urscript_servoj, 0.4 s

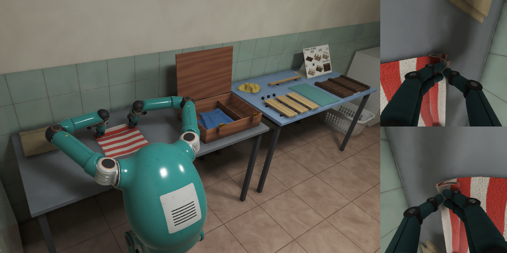R joints 128 63 -83 107 69 -77 -103, 632 -118 58, 55 -1 -83, -83 1 -55, 0, tips 0 -9 147, 12 6 148, -12 7 147. L joints 131 61 -88 107 -109 74 79, 627 105 55, 55 0 -84, 84 0 55, 0, tips 0 8 147, 12 -7 147, -12 -8 147. Torso joints 294. Base. Camera -911 523 1153, 67 -49 -55, -55 -83 8
servoj([2.2273, 1.0983, -1.4447, 1.8607, 1.2053, -1.3363, -1.7991]) # right
rq_move(255) # right
set_thumb([0.000, -0.009, 0.147]) # right
set_index([0.012, 0.006, 0.148]) # right
set_middle([-0.012, 0.007, 0.147]) # right
servoj([2.2930, 1.0720, -1.5280, 1.8615, -1.9093, 1.2991, 1.3768]) # left
rq_move(255) # left
set_thumb([0.000, 0.008, 0.147]) # left
set_index([0.012, -0.007, 0.147]) # left
set_middle([-0.012, -0.008, 0.147]) # left
set_torso([0.294])
set_base([0.000, 0.000, 0.0000])

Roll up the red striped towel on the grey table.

servoj([2.2234, 1.1180, -1.4480, 1.9294, 1.1479, -1.3423, -1.7411]) # right
set_thumb([0.000, 0.013, 0.136]) # right
set_index([0.012, -0.012, 0.139]) # right
set_middle([-0.012, -0.009, 0.140]) # right
servoj([2.2909, 1.0921, -1.5291, 1.9323, -1.9679, 1.3052, 1.4404]) # left
set_thumb([0.000, -0.014, 0.136]) # left
set_index([0.012, 0.008, 0.141]) # left
set_middle([-0.012, 0.008, 0.140]) # left
